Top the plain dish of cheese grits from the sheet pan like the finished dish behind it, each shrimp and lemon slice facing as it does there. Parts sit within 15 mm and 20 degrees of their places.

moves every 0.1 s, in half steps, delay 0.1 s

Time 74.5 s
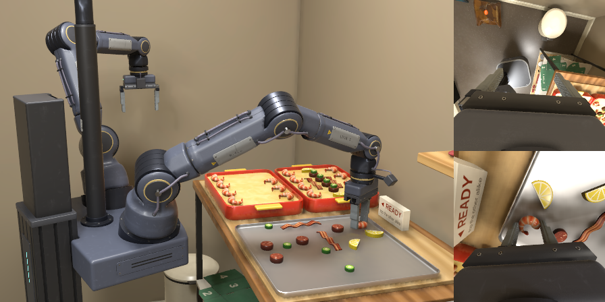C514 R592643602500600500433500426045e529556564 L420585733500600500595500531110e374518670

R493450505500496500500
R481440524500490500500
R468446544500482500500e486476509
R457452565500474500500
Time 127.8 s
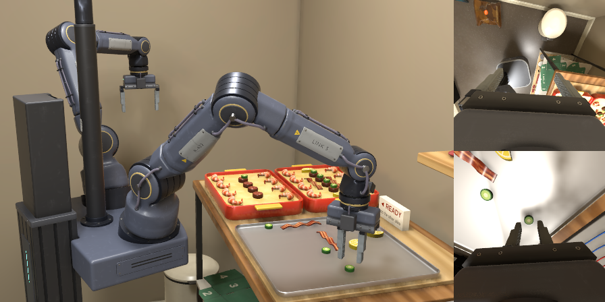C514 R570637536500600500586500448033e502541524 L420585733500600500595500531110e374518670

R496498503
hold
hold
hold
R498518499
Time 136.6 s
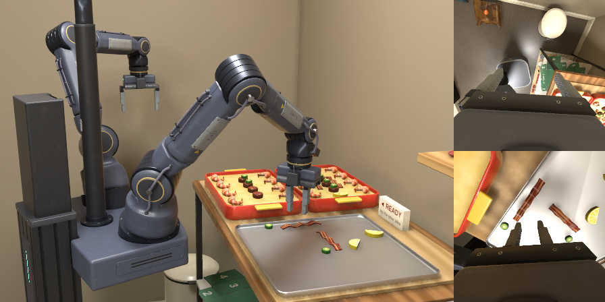C514 R548631591500600500585500447033e505533541 L420585733500600500595500531110e374518670

R546516382
R543516389
R537514404
R526512434
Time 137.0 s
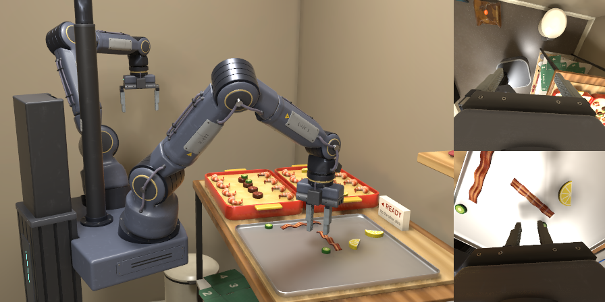C514 R558635567500600500585501447033e502534533 L420585733500600500595500531110e374518670

R514510460
R506506480
hold
hold
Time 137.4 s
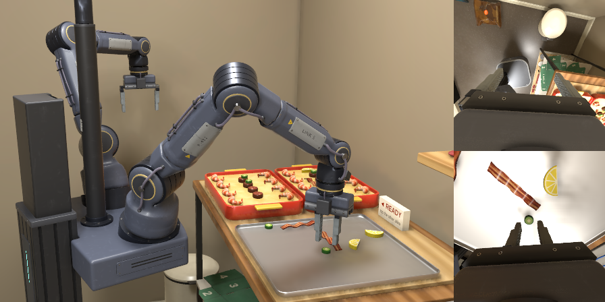C514 R561637560500600500585500447033e502536530 L420585733500600500595500531110e374518670

hold
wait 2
R496498503
hold
hold
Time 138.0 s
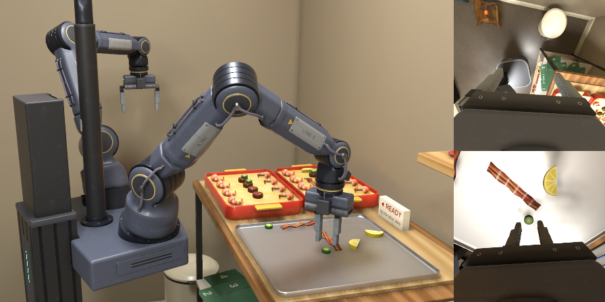C514 R561637560500600500585500447033e502536530 L420585733500600500595500531110e374518670

R498498499
hold
R498502499
R498516499
R499532497500498500500
R499532497
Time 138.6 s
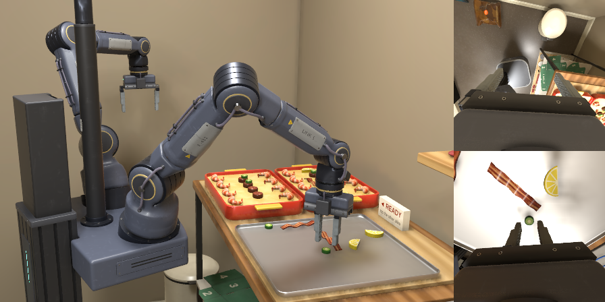C514 R561638560500600500585500447033e503537530 L420585733500600500595500531110e374518670

R498522499
R497508501501500498500
hold
R498500499
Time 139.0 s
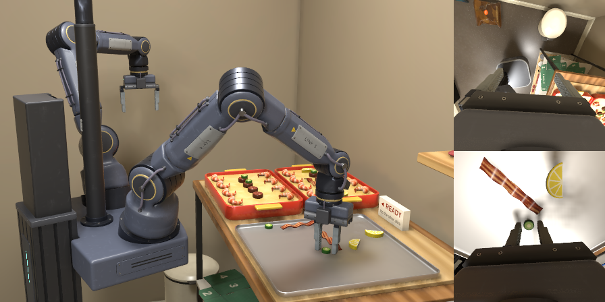C514 R561643560500600500586500448033e505539529 L420585733500600500595500531110e374518670

hold
hold
hold
R498498499500500500485
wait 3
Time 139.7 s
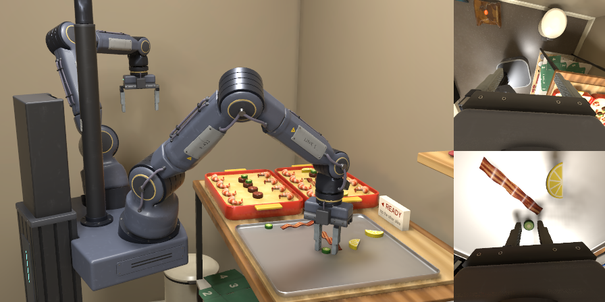C514 R561643560500600500585500448033e505539529 L420585733500600500595500531110e374518670

hold
hold
hold
hold
R497474501
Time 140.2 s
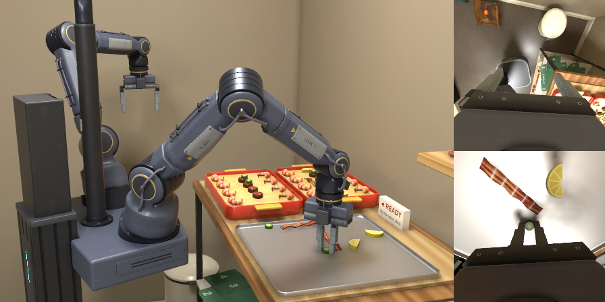C514 R561643560500600500585500448020e505539529 L420585733500600500595500531110e374518670

R496450507
R488444527e477476508
R475452552e484478514
R464462576e489480521
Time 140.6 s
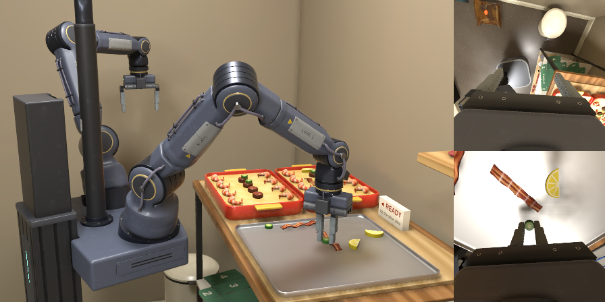C514 R560636563500600500585500448020e502535531 L420585733500600500595500531110e374518670

R459466591
R453470602
R454474600
R455476603
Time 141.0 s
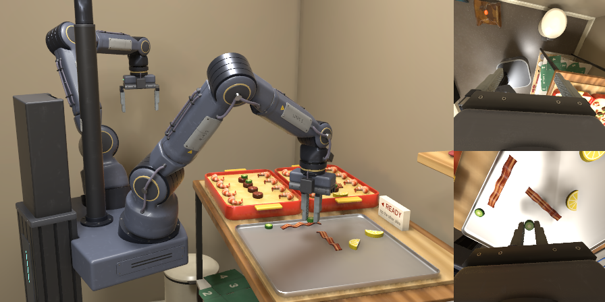C514 R553629580500600500585500448020e500532536 L420585733500600500595500531110e374518670

R455480598
R455484598
R455486598e531510539
R457488599e536514544
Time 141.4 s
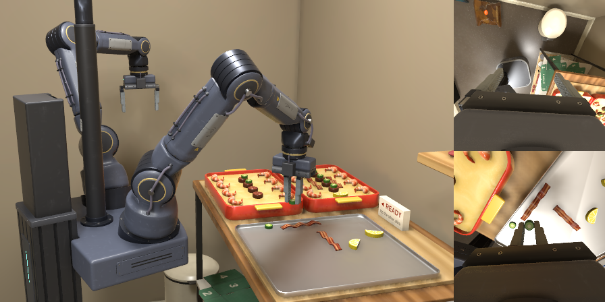C514 R543625602501600500585499448020e504531544 L420585733500600500595500531110e374518670

R456488601e534514552
R454490600e532514560
R454494600e531516566
R457496599e530518572
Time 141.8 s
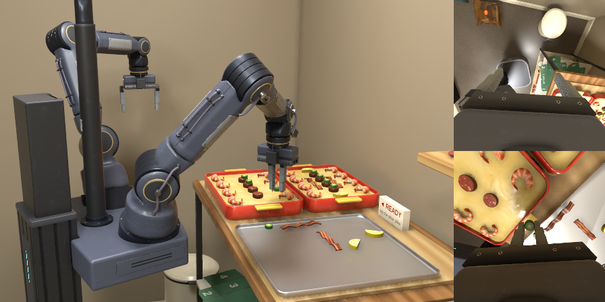C514 R534622623500600500585500448020e511534555 L420585733500600500595500531110e374518670

R455500598e524520578
R456504597e521522581
R461508586e516524576
R470514570
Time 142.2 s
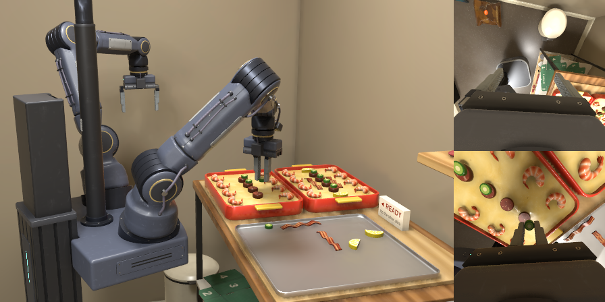C514 R525623644500600500585500448020e516538571 L420585733500600500595500531110e374518670

R475522552
R486530527
R494536511
R499532502
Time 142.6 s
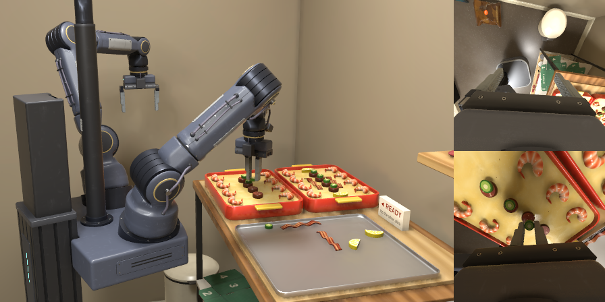C514 R520627656500600500585500448020e518542582 L420585733500600500595500531110e374518670

R498520499
R499510497
hold
hold
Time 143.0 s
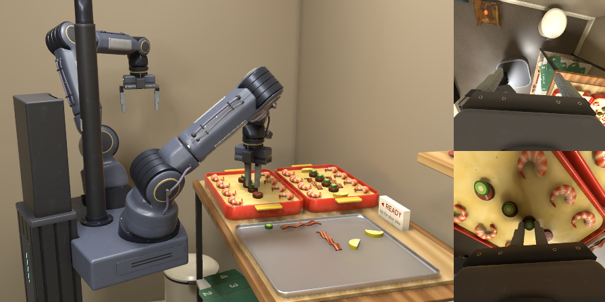C514 R520632656500600500585500448020e519544584 L420585733500600500595500531110e374518670

hold
hold
hold
R500498496
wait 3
